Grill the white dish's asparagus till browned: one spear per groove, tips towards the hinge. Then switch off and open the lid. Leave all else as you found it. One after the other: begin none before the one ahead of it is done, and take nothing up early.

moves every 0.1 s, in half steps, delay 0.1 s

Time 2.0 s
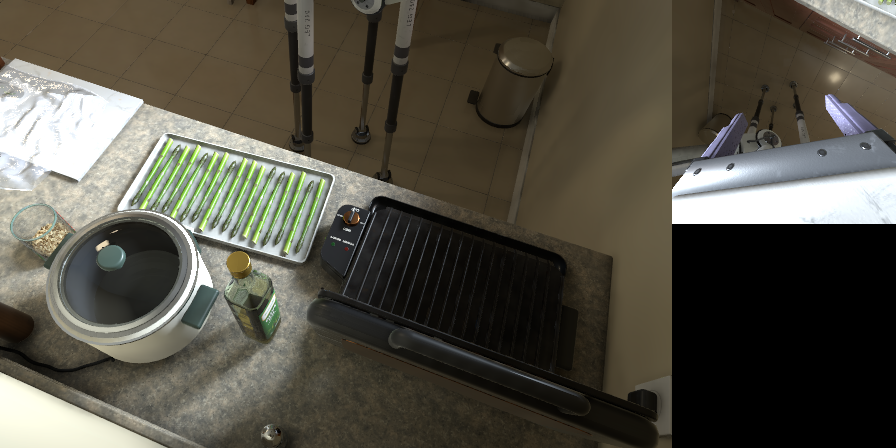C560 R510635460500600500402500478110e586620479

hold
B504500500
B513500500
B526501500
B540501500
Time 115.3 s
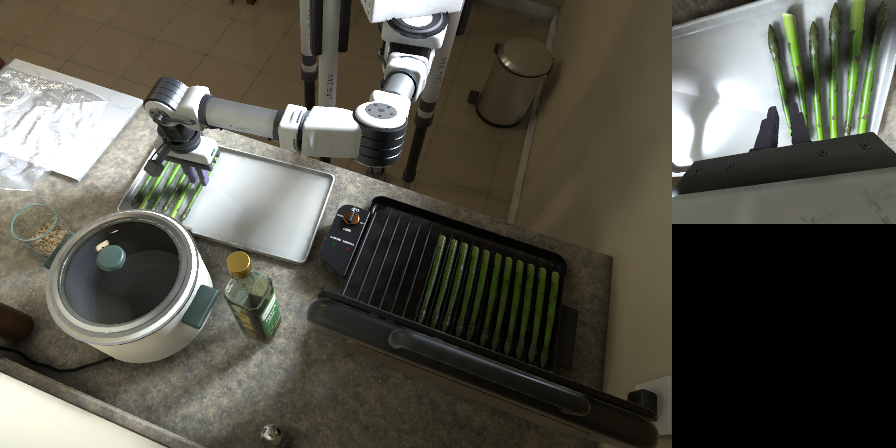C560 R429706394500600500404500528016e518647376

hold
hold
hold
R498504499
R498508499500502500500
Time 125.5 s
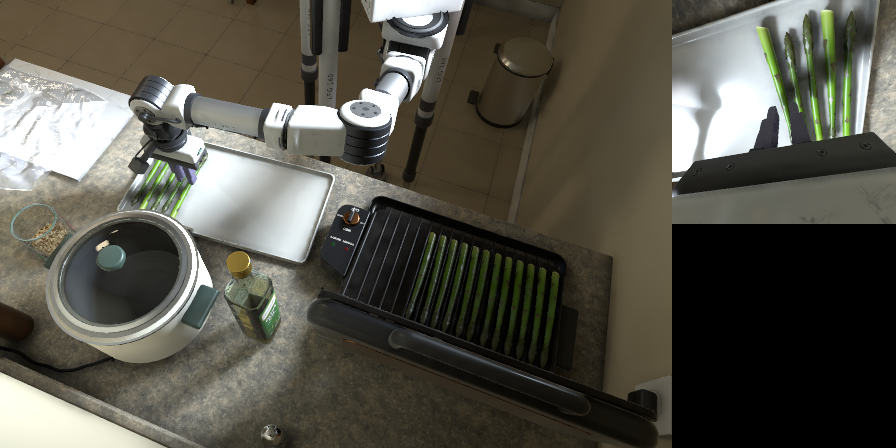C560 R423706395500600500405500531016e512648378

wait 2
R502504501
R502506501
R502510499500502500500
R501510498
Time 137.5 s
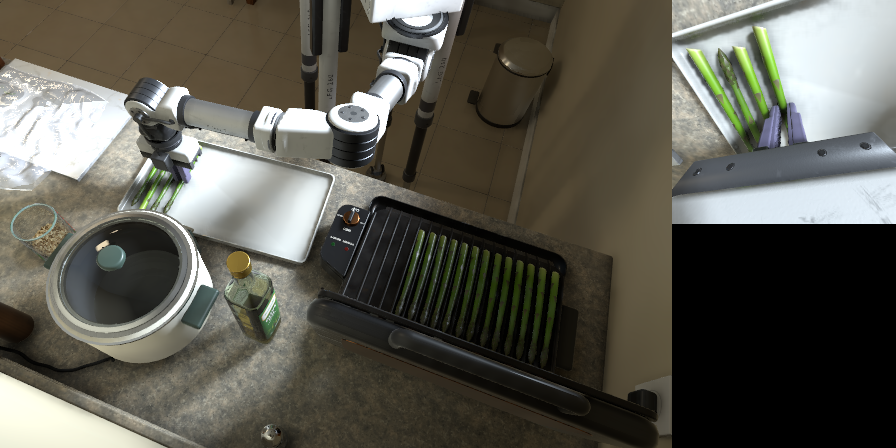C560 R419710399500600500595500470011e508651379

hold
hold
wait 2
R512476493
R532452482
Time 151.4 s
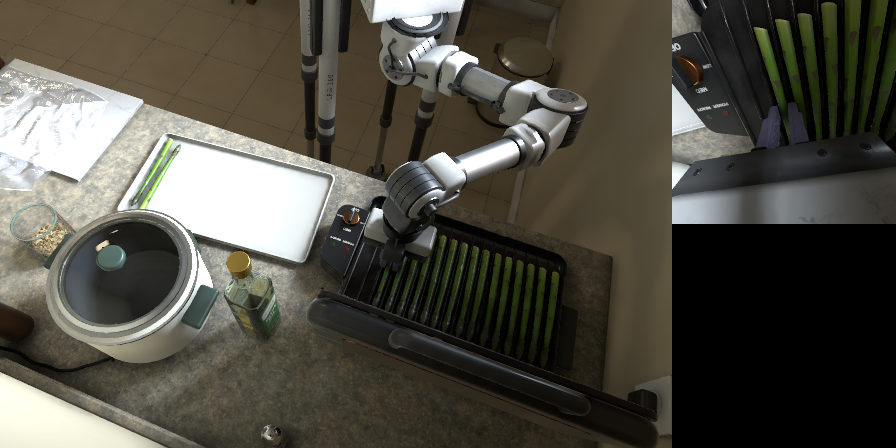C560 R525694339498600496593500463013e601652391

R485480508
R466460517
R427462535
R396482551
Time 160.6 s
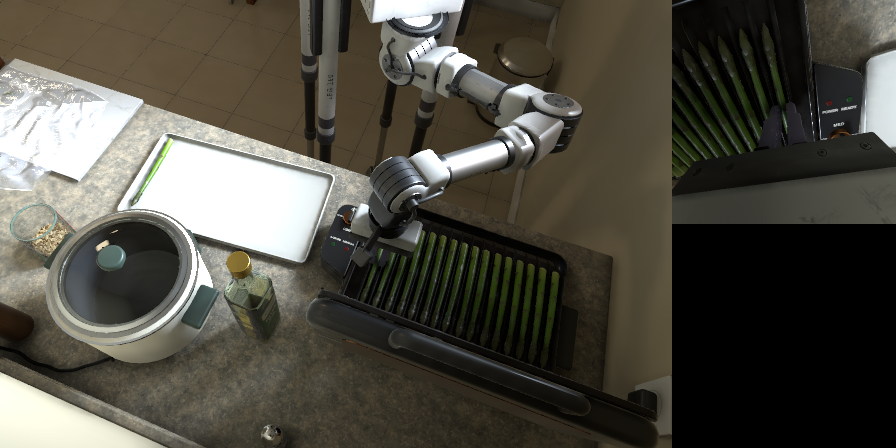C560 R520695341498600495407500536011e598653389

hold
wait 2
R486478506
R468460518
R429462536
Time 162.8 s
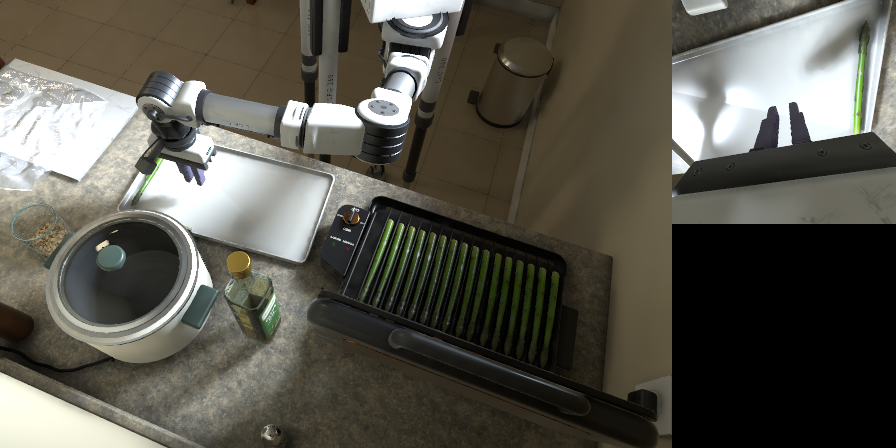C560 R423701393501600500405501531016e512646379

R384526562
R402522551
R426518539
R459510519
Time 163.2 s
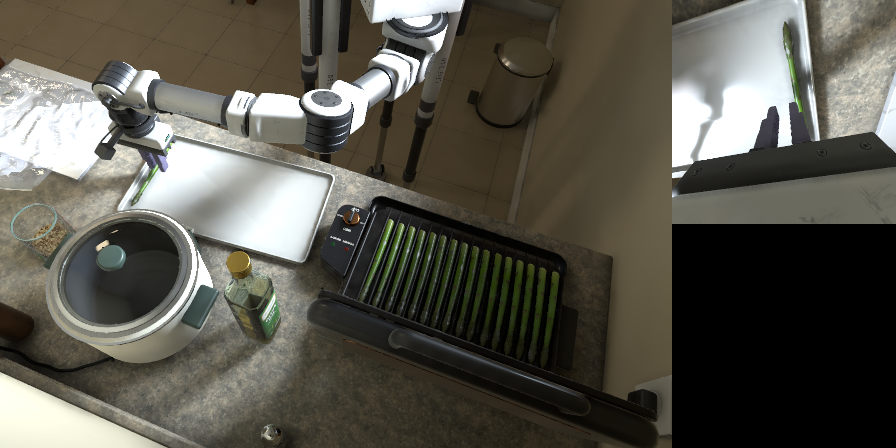C560 R403705404500600500405500531016e493650388

hold
hold
hold
R501500498
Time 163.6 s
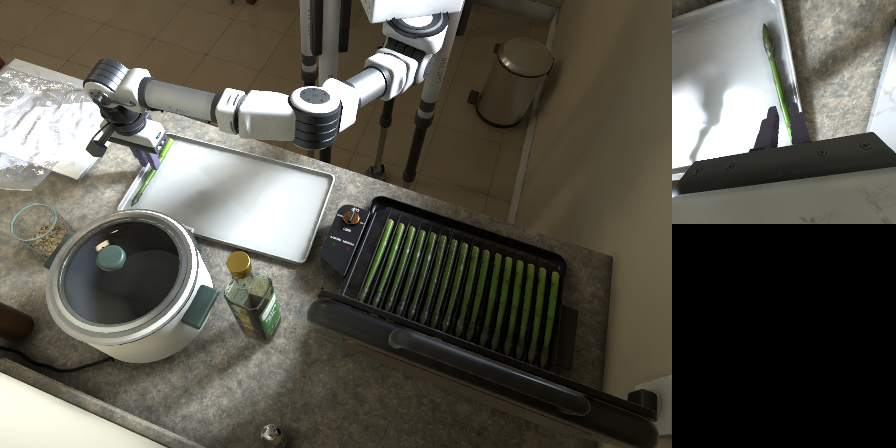C560 R401706405500600500405500531016e491651389

R501504496
R504506493
R504508493
R502508494
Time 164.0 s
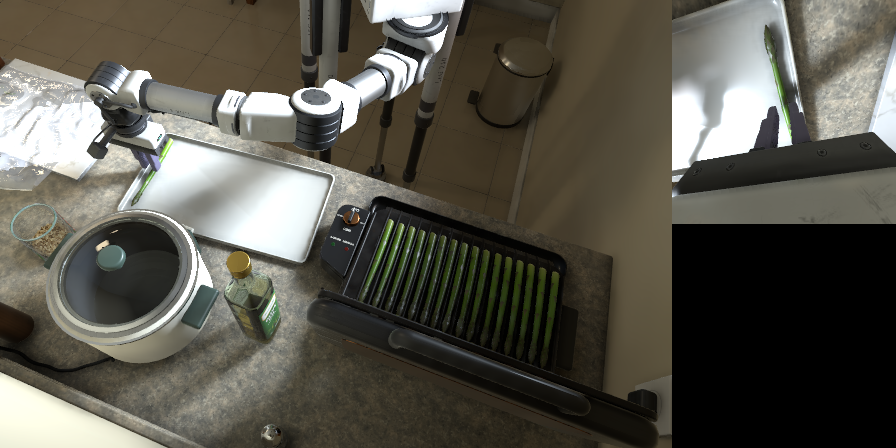C560 R402707404500600500405500531016e492651388

R501508496
R501510496
R502510499
R500510500
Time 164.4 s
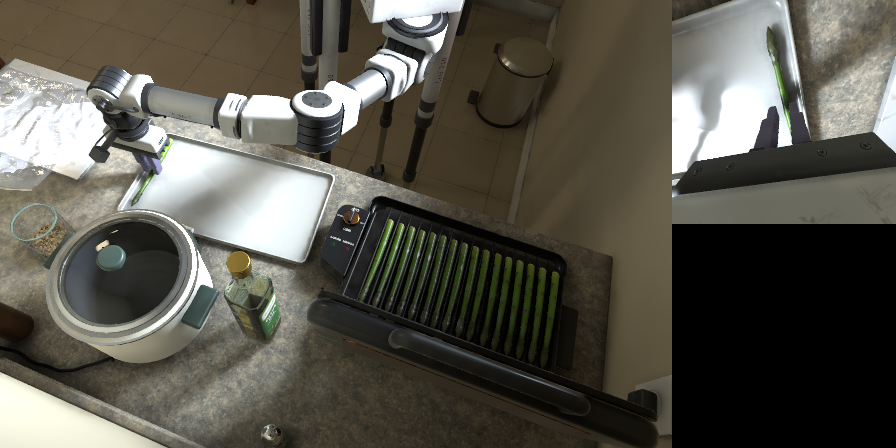C560 R402709404500600500405500531016e492652388

R500510500
R500508500
hold
hold
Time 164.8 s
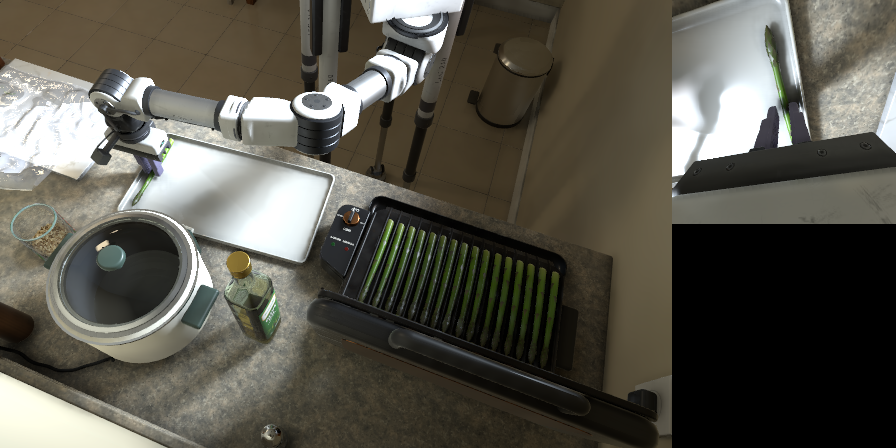C560 R402710404500600500405500531016e492653388

R500502500501498498497
hold
R500502500500500500500
hold
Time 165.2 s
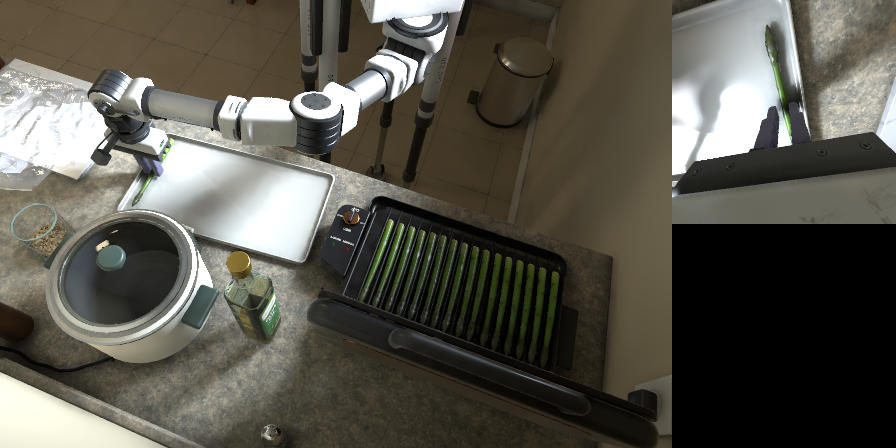C560 R402710404500600500405500530013e492653388

R501502498500500500497
hold
R500502500500500500497
R500502500
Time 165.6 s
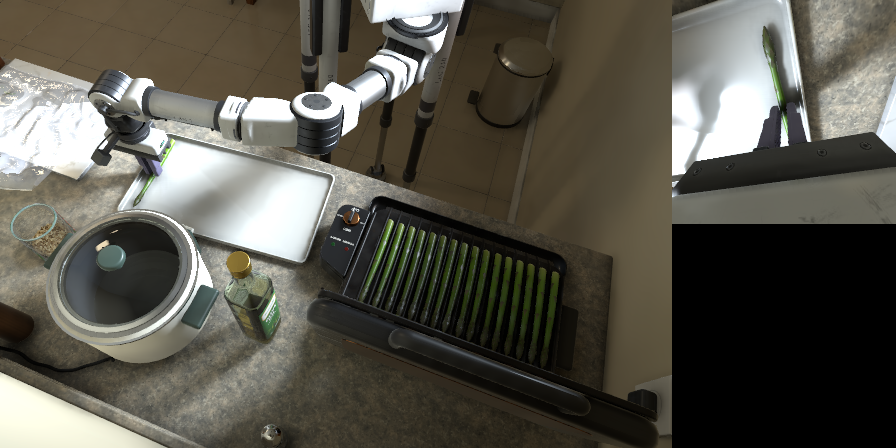C560 R402709404500600500405500530006e492653388

R500502500500500500497
hold
hold
hold
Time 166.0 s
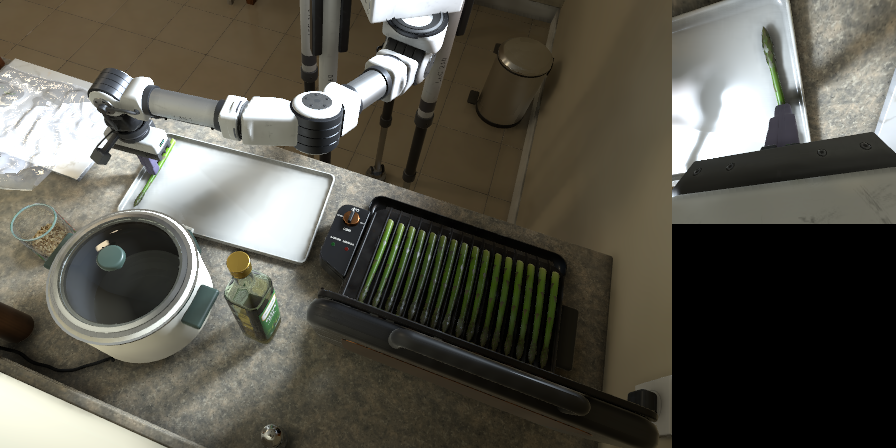C560 R402709404500600501405500530000e492653388

hold
hold
R500504500500500500516
R502504499
R502504499498500499500
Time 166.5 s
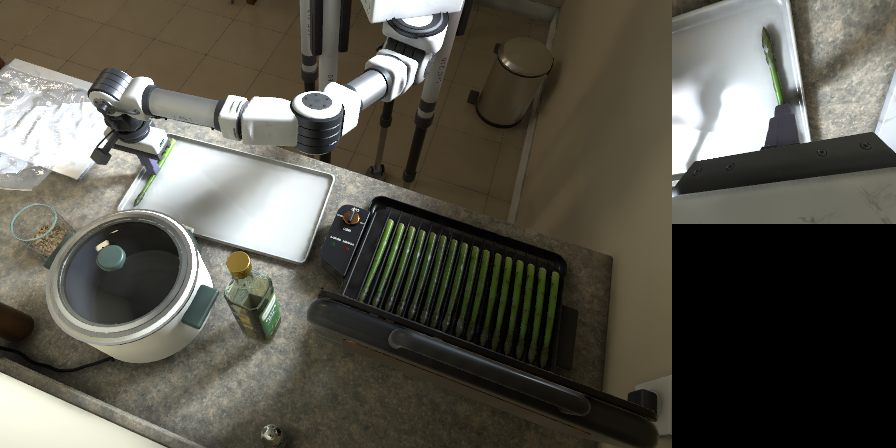C560 R402709404500600501405500530001e492653388

R502508499
R500504500
R500506500
R501506498500500500497
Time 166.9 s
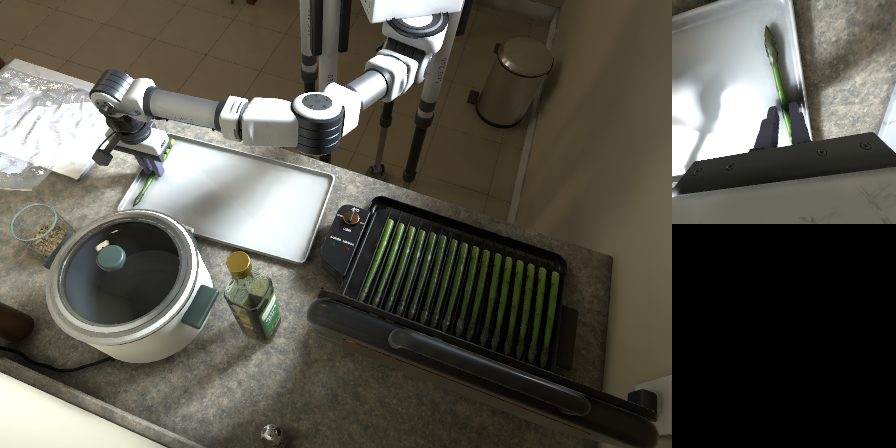C560 R403710403500600500405500530016e492653387

hold
hold
hold
R499500502500500500497
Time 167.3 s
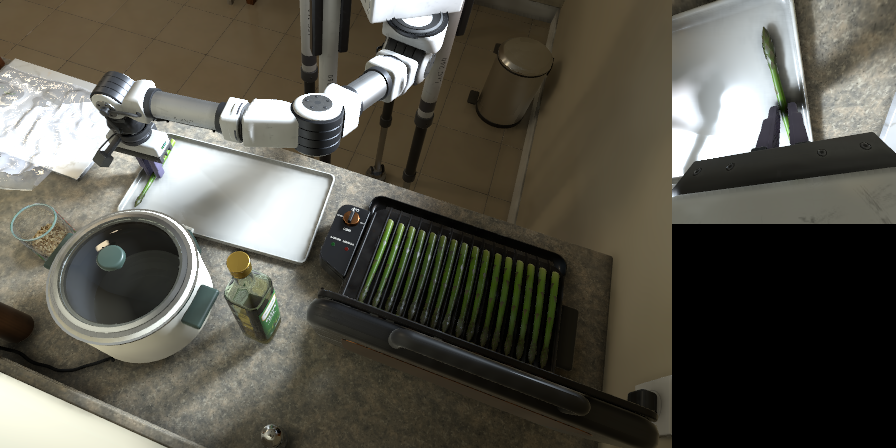C560 R403711403500600500405500530013e493653387

hold
R500500500500500500497
hold
hold
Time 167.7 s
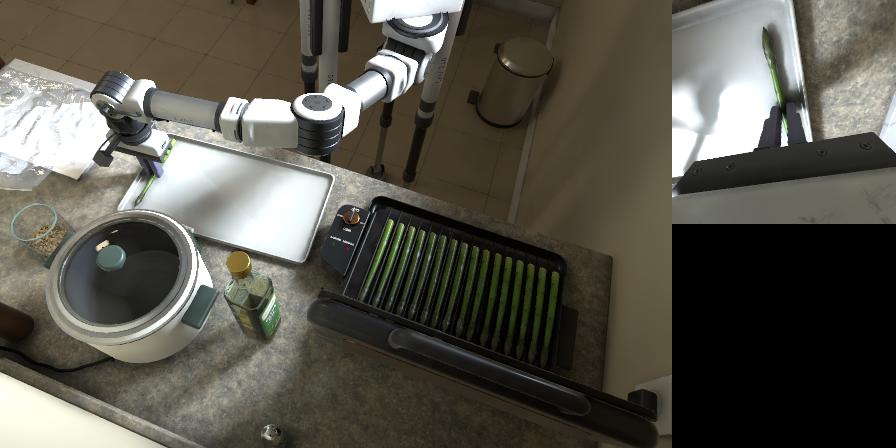C560 R403711403500600500405500530009e493653387

hold
R514476494
R534452485
R571446462
R604458445500502500500
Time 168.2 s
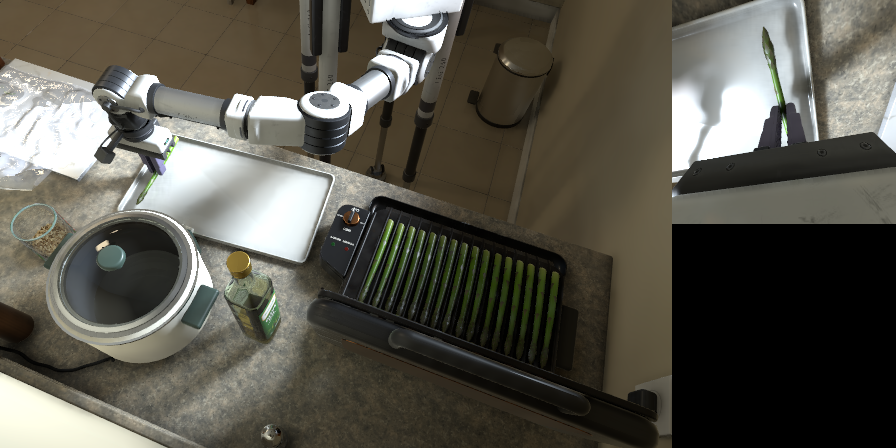C560 R409704400500600500405500530009e499649384

R624468432
R626470430498502499500
R628472433498502499500
R628470431498504499500
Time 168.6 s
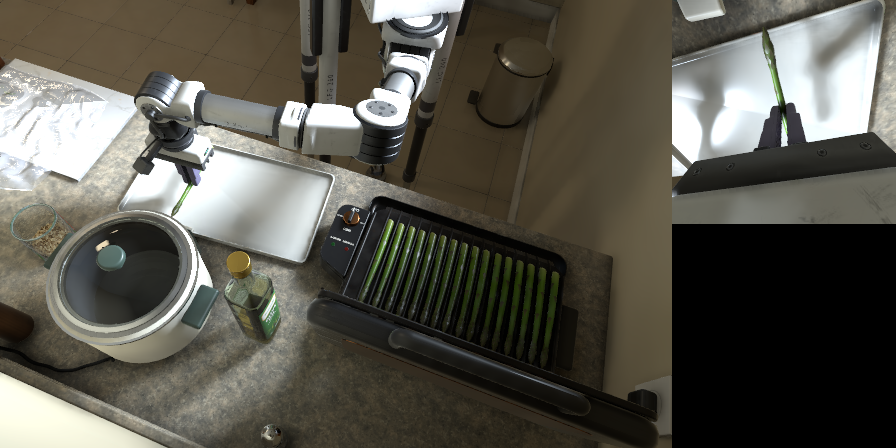C560 R434698386499600498405500531009e525645375

R628470431
R628470431499504498500
R628474431
R628478431498504499500
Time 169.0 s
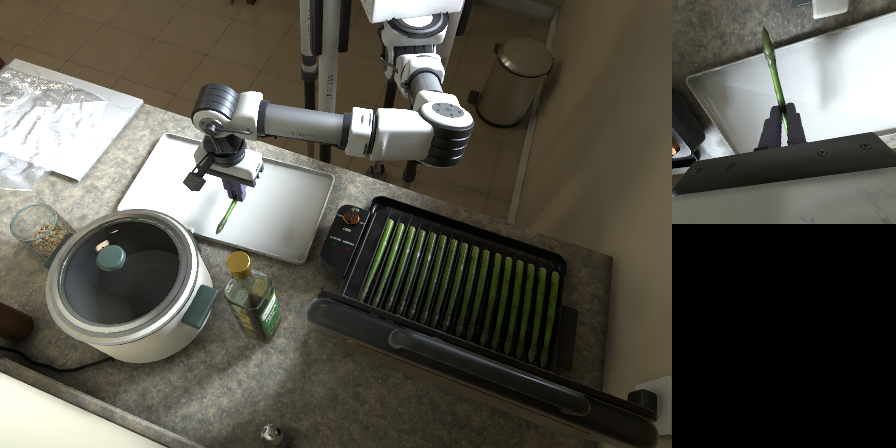C560 R459691373499600497406500534009e550643374

R630486432
R631492430498502499500
R631498430498502499500
R628500431
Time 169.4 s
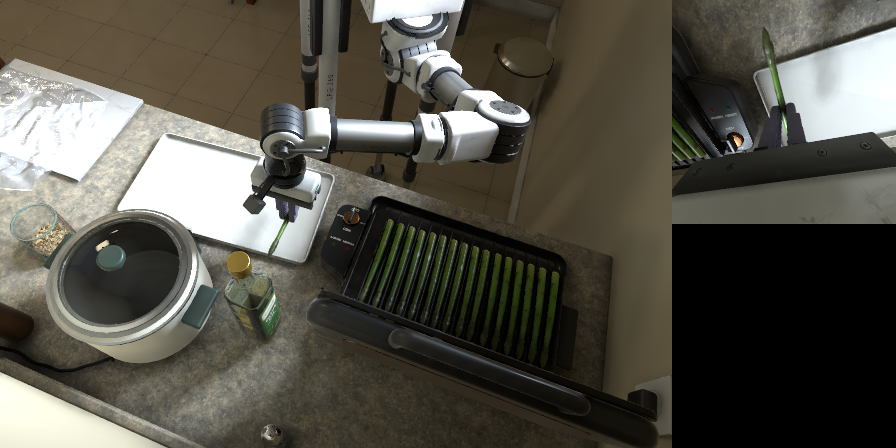C560 R485689359498600496407500535009e574646378

R628504431498502499500
R626504432
R608504442
R582502455501502498500
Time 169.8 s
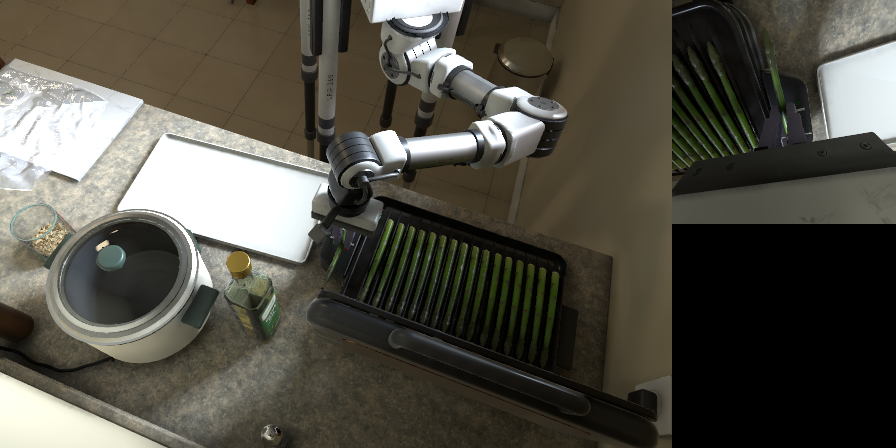C560 R509690345498600495407499536009e591650385

R545502475
hold
hold
hold
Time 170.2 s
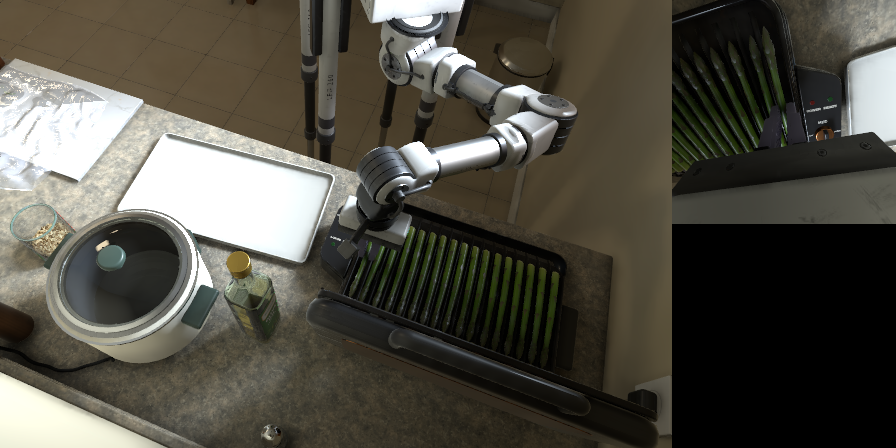C560 R515690342498600496407500537009e594651387

hold
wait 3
R499502502
R499506502
R500510500500498500500
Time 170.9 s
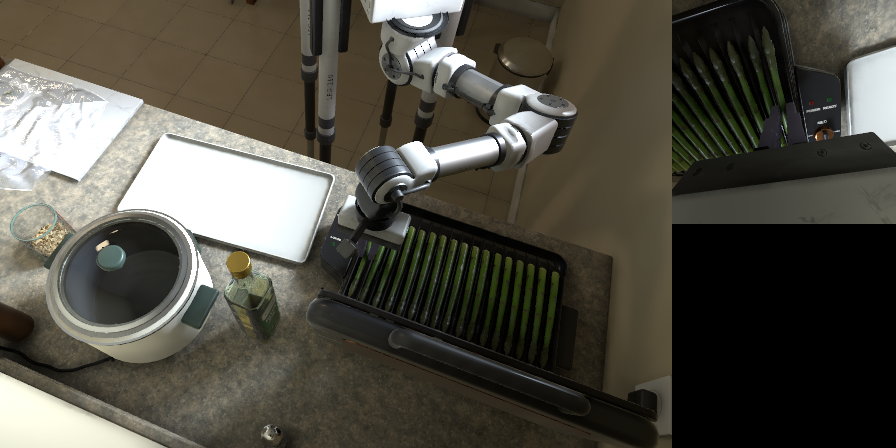C560 R515690342498600496407500537009e594651387

R501512498
R501512498
R502510501
R502510501
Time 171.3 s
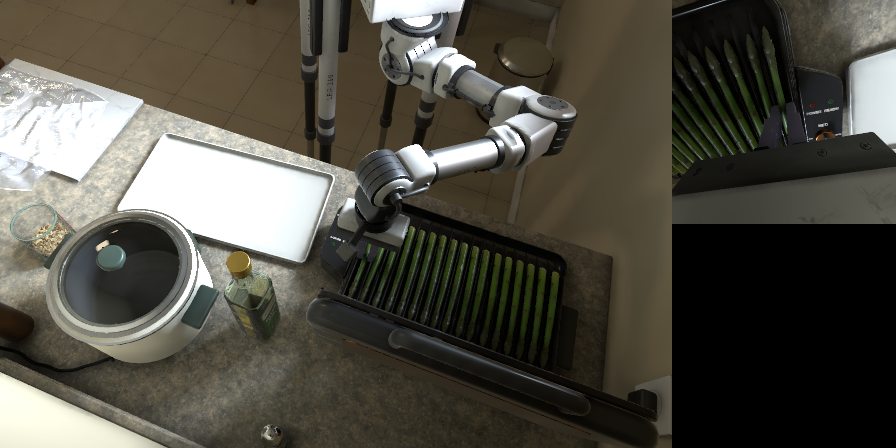C560 R515693342498600496407500536009e595652387

R500510500
R500508500500500500504
R500504500
R500502500
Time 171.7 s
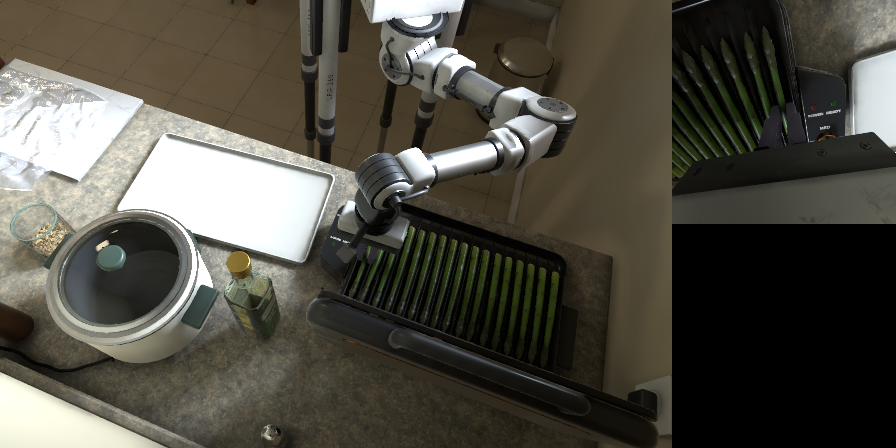C560 R515695342498600495407500536009e595653387

hold
hold
hold
hold
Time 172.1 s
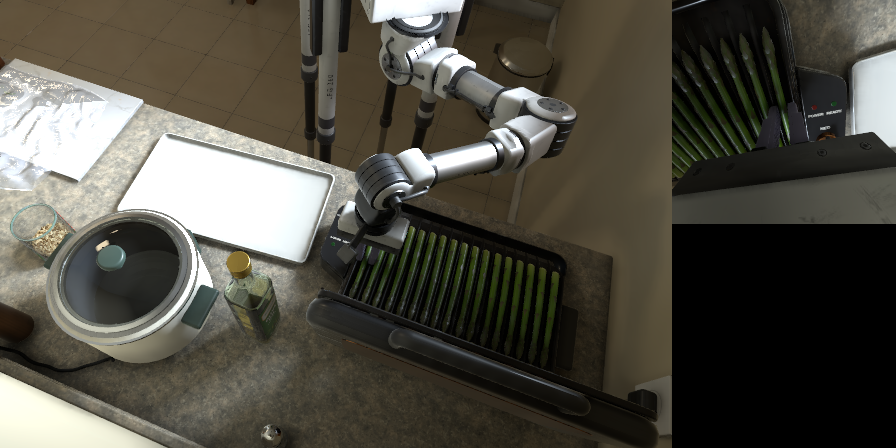C560 R515695342498600496407500536013e595653386

hold
R501468498
R504434495498498501500
R516398482493486504500
R528382469485468508509
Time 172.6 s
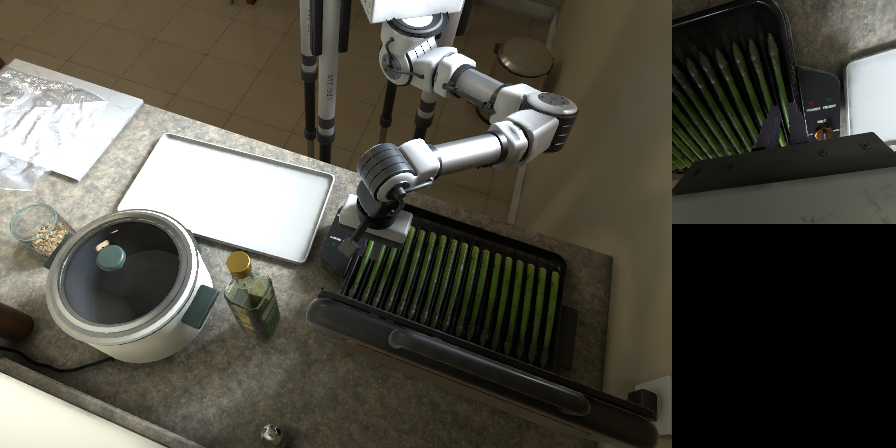C560 R516684341497600494406500533013e594648388

R539372453479448517500
R540372447472436525518
R541374443470430531500
R541374443471428535523
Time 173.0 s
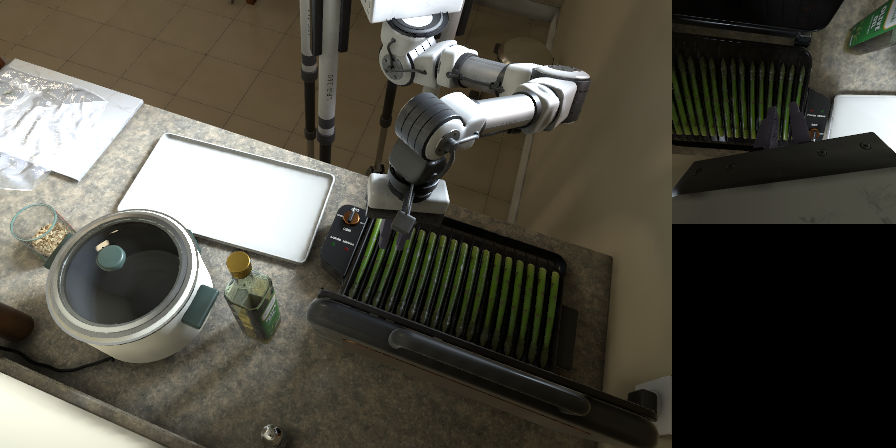C560 R524658330489596474401487494031e597637395

R543374439474430540500e510476524
R542376435475432543500e503488511
R536382425476436547500e493498496
R531388413477438552500e482504482
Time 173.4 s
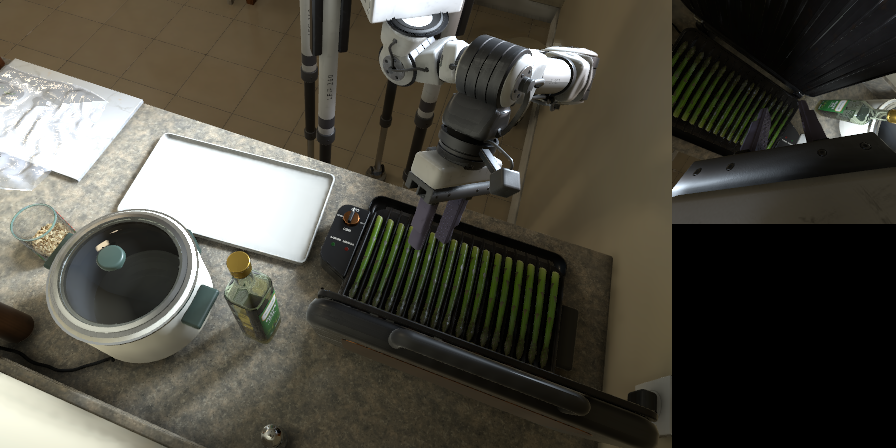C560 R532630315479583448427452452040e598633398

R523398398479442557500e470506473
R516410386481446557503e454512457
R509426376486456550500e435504452
R501442375489468538500e418490453
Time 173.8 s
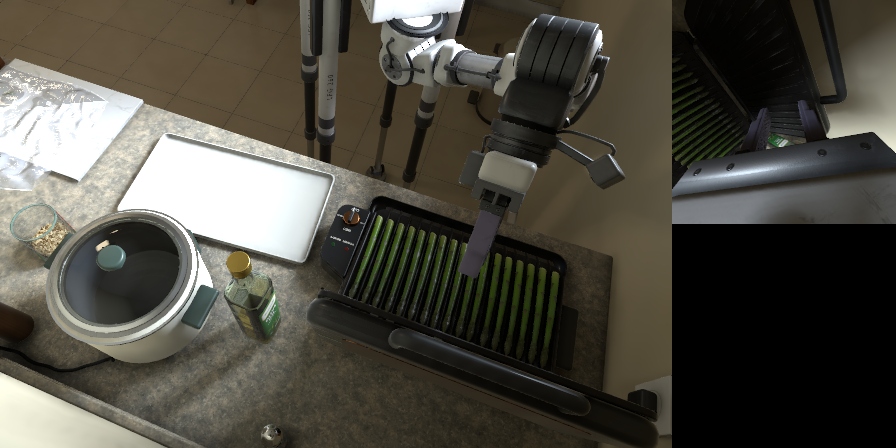C560 R536614296473569433465428440041e589634391

R500456394492482521500e412476466
R498470422
R500484458
hold
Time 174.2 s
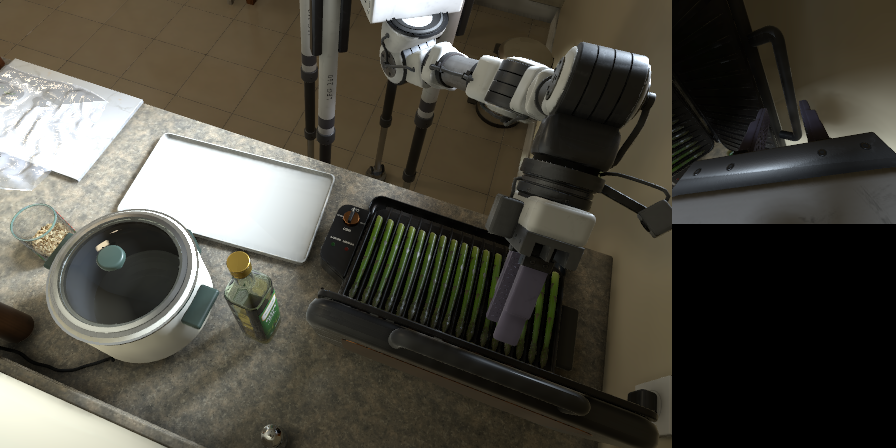C560 R535607279472565429477424440043e573629386

hold
R498502499
hold
hold
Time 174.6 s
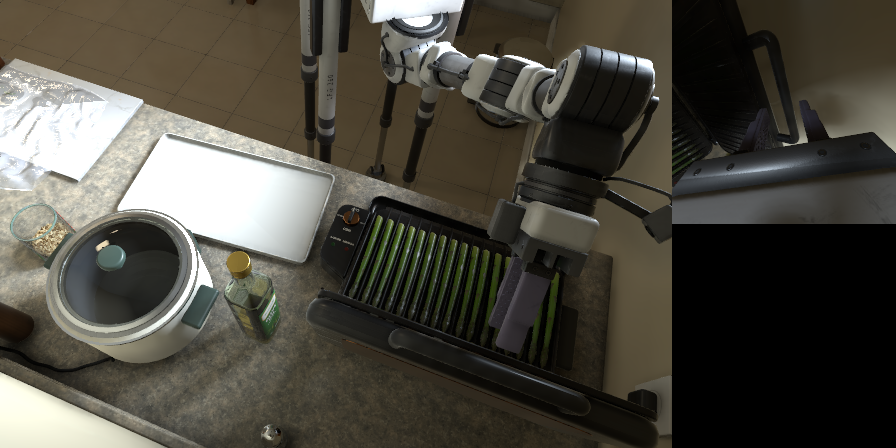C560 R535608279472564429476423440043e573629385

R496508491500500500495
R493516479500500500488
R490524470
R487526467500500500489
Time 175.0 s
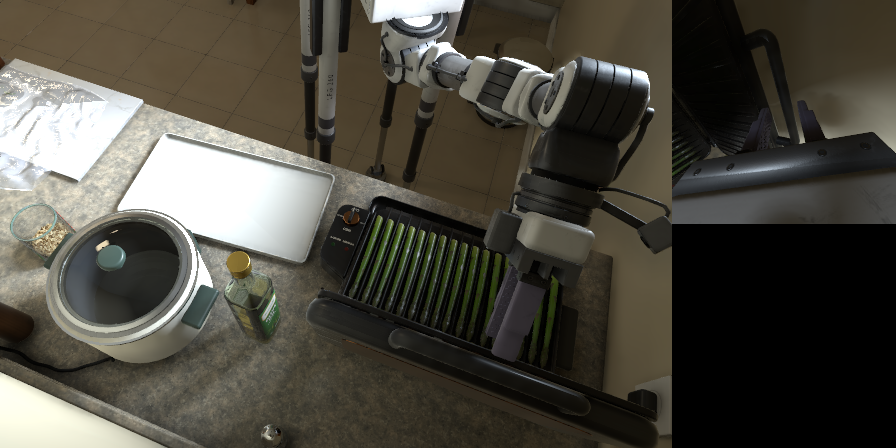C560 R534610275472564429476423440031e570630384

R489524472
R490520476
R496510486
R497504495
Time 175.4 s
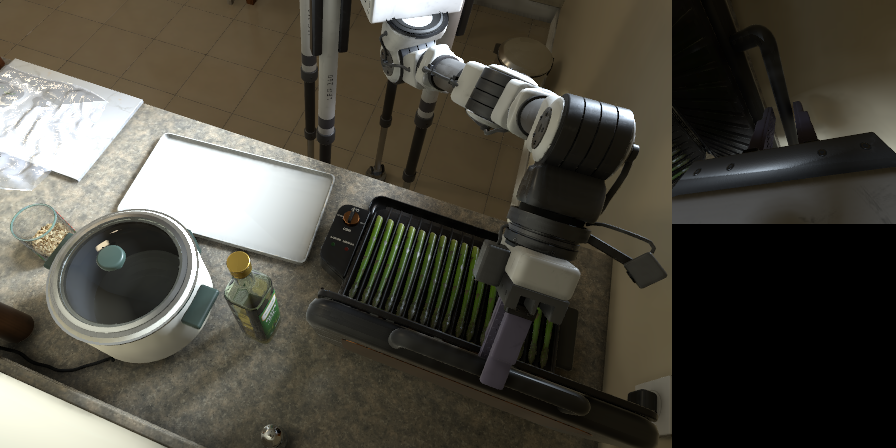C560 R532614271472564429476423440027e566631382

hold
R502500501500500500490
hold
hold
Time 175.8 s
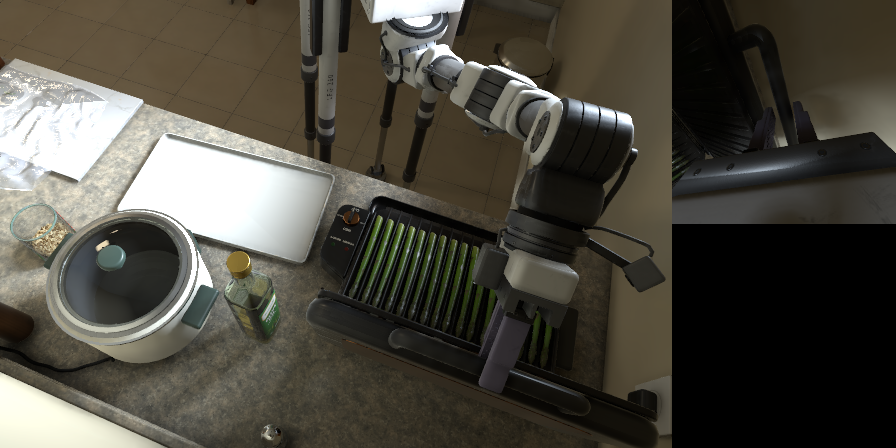C560 R532614271472564429476423440021e567632382

hold
hold
hold
R508496523502500501500
R518492551
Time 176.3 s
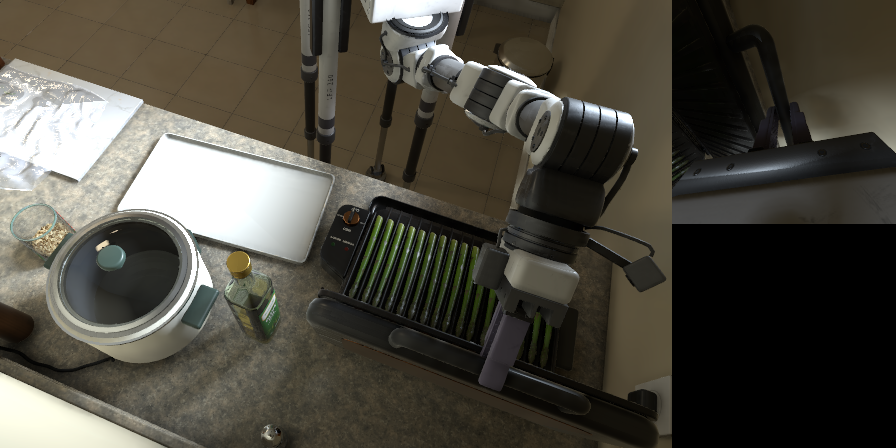C560 R533613273472564429476423440018e568632382

R531490586504500499500
R540494607507500498500
R543504617509500498500
R543514619509502498500e598524549
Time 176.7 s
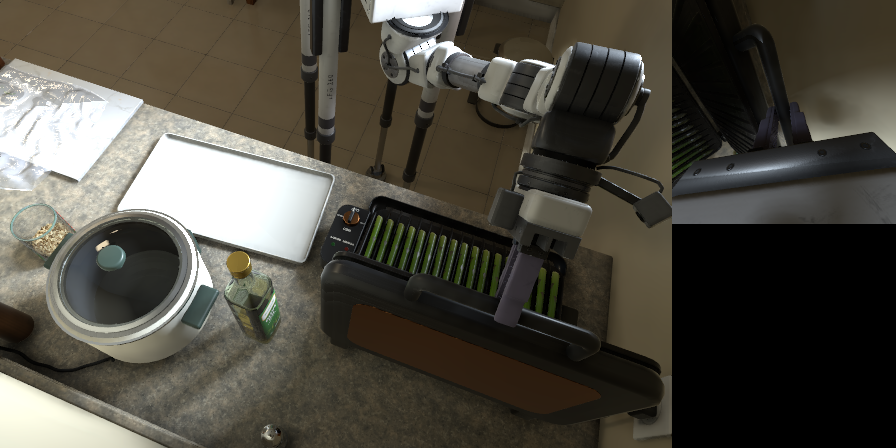C560 R541611291473566430476425439018e588634391

R543526619509502498500e593532552
R543534617507502498500e588536555
R542544612507500498500e583540557
R541552610509500498500e577546558
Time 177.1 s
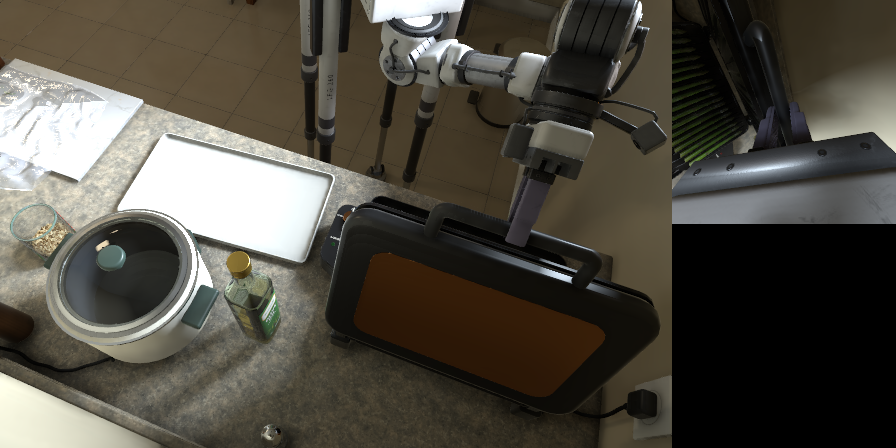C560 R550616314473568432475427437018e606641402

R540562605509500496500
R537570602
R537578596507502498500
R534584591507502498500
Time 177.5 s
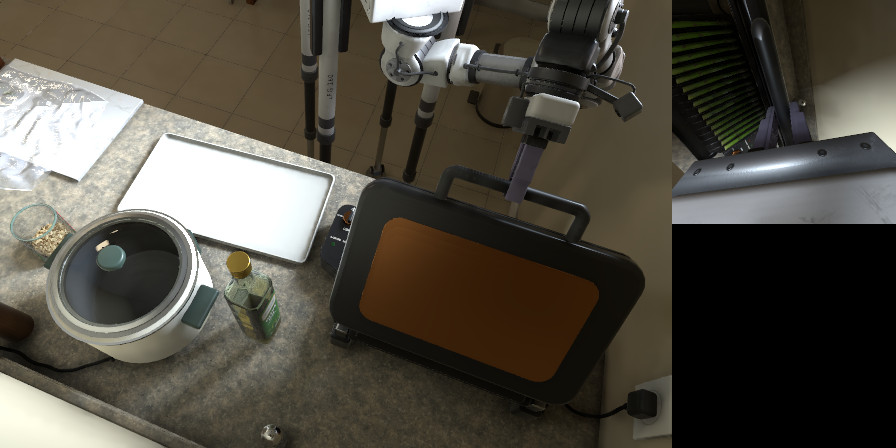C560 R558629335475571435474430434018e620652414

R532592584507500498500
R531598580507500498500
R527602572507500498500e535590558
R525606565507502498500
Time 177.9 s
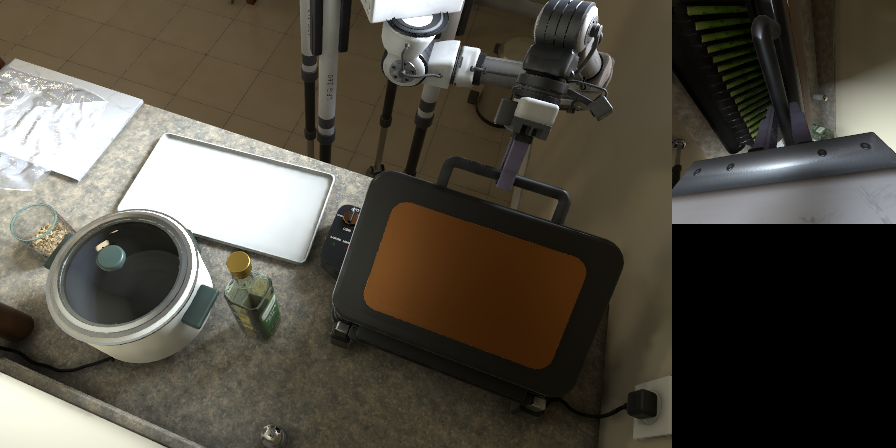C560 R564648351475574438473433431018e629668427

R523612557505502497500
R521616550505500497500
R517620540507500498500
R514618531507500498500
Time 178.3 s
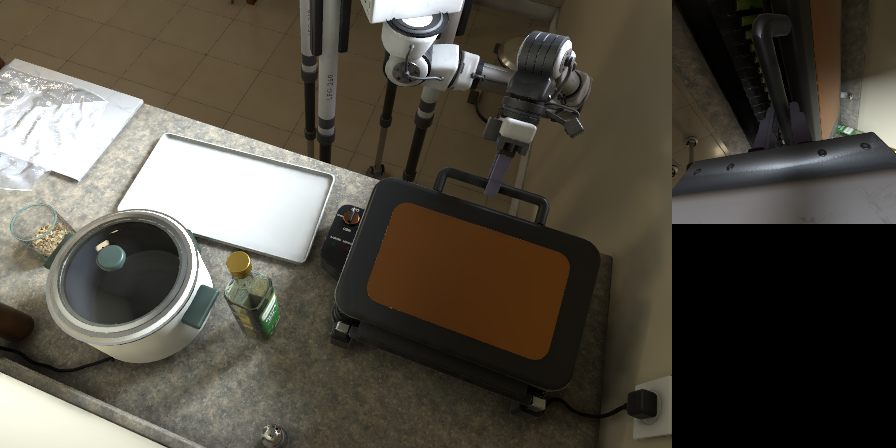C560 R568671361476576440472436429018e632688439

R509606519505500497500
R507582512503500497500
R504546507
hold
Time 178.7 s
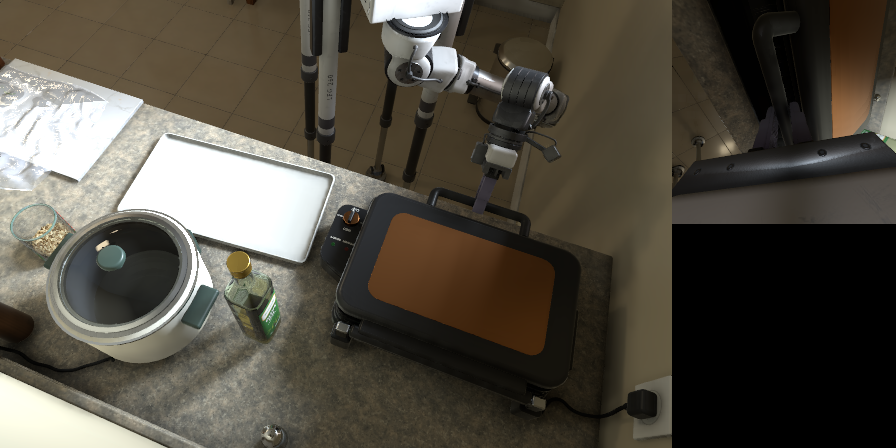C560 R569689363477578442471437427018e630703447

hold
hold
R501496502
R501502502
R503506503
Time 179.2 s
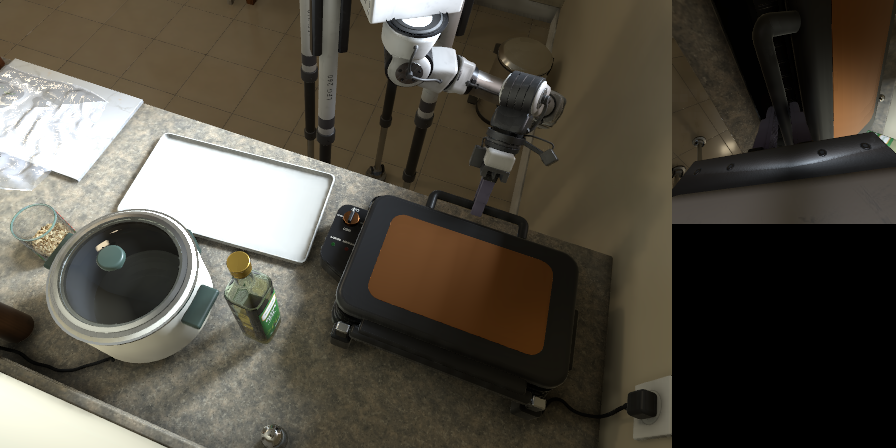C560 R569690364477578442471438427018e630703447

R503508503502500499500
R501498502502500499500
hold
R502496501500500500500
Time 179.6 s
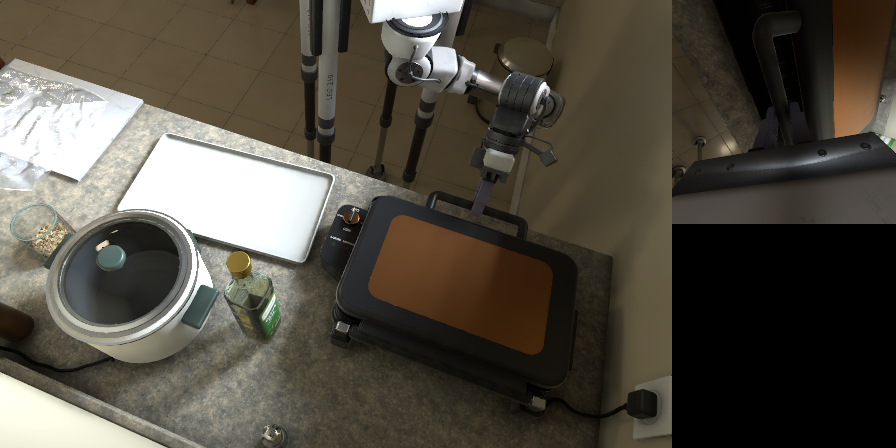C560 R569690364477578442471438427018e630703447

hold
hold
hold
R500498500
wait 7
R500500500500500500511
hold
hold
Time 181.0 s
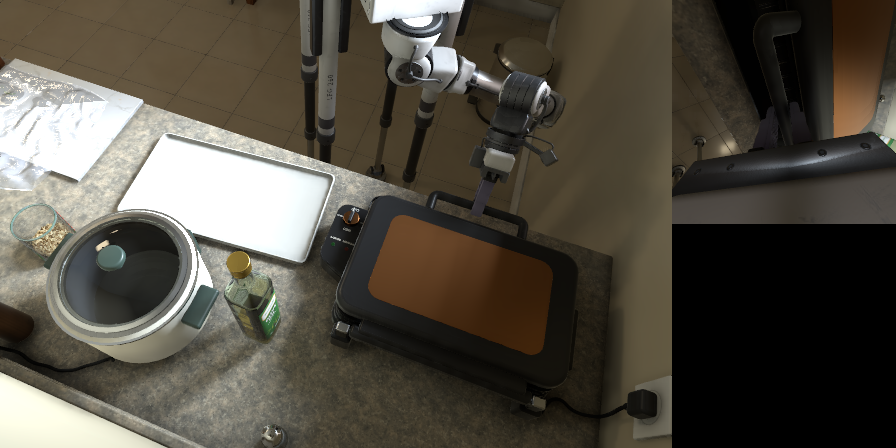C560 R569690364477578442471438427020e630703447

hold
hold
hold
R506478516
R506456531502500501500
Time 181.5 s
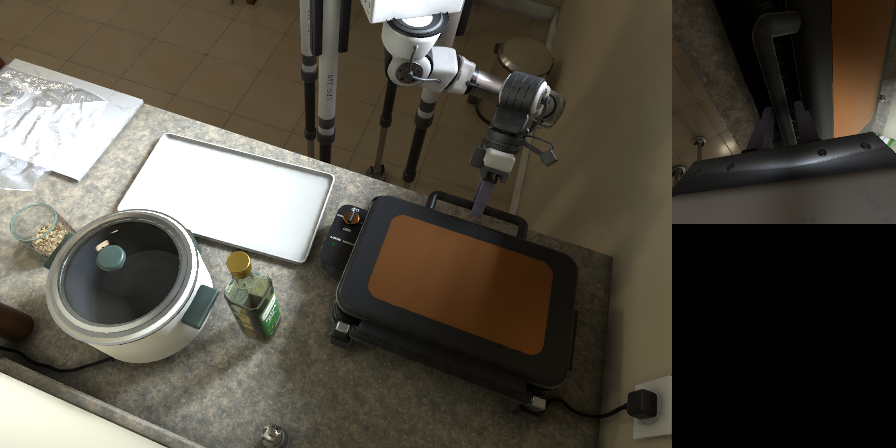C560 R569688364477578442471438427029e630702447

R476446541507490504500
R436452540516478509500e517396470
R411468535529460517500e513372450
R407482527539446524496e499362431
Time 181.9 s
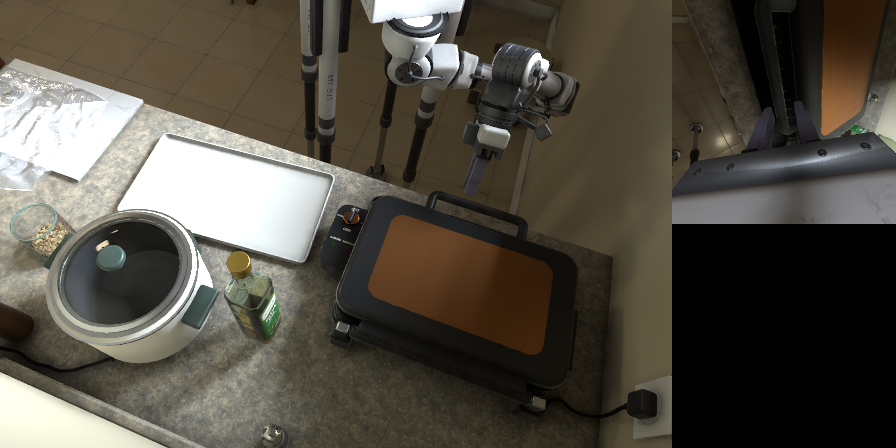C560 R560679372480583448486445418029e633684443

R406492523543436525500e480368419
R407494521542432521492
R407494521539430517500
R407494521538430513497
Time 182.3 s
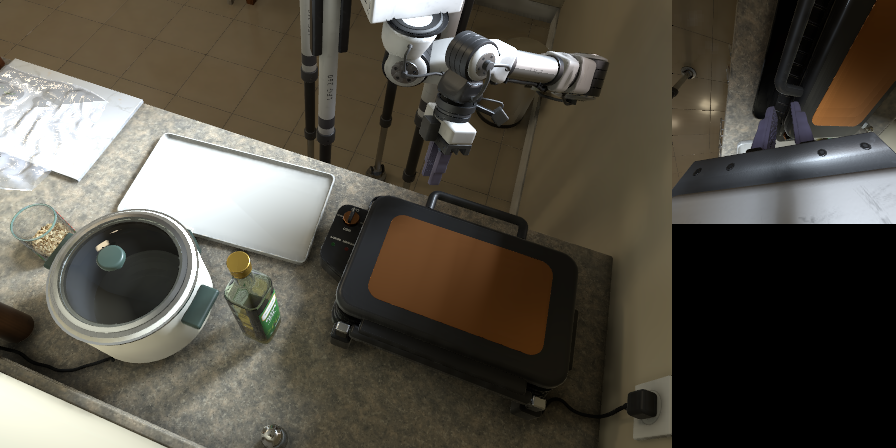C560 R542678377488593466532472410021e627657427

R406496516536428511500
R407498513535426508500e421400429
R408504502532426503500e412434414
R412512489531428501500e407476396
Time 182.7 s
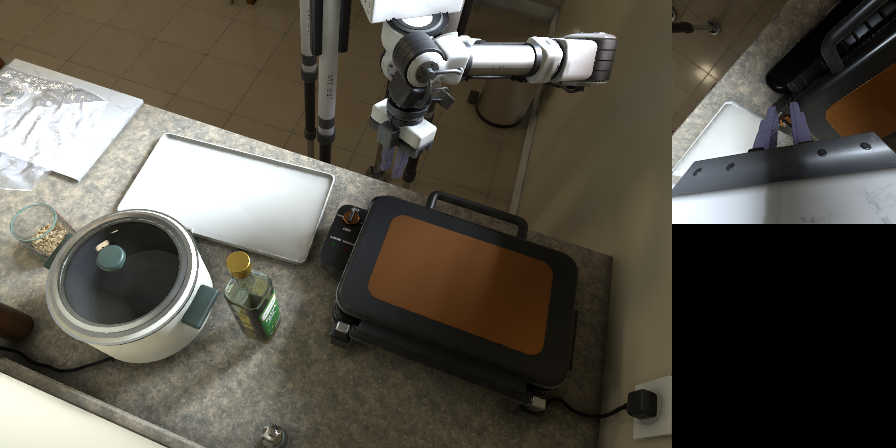C560 R521678379497599489578496437018e612637411

R421530463526436497500e412496402
R437544438520450495500e425518414
R459546434511470497500e447536432
R479538444e472542454
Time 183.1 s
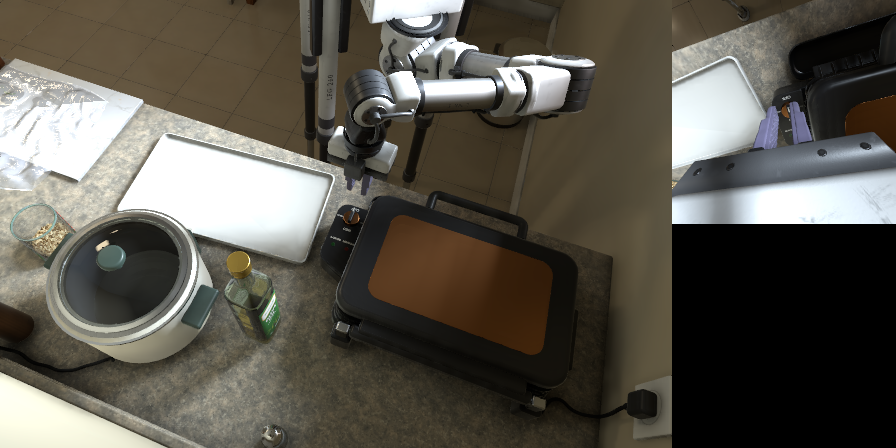C560 R510685370501600501593499462018e596639393

R493522467
hold
hold
hold
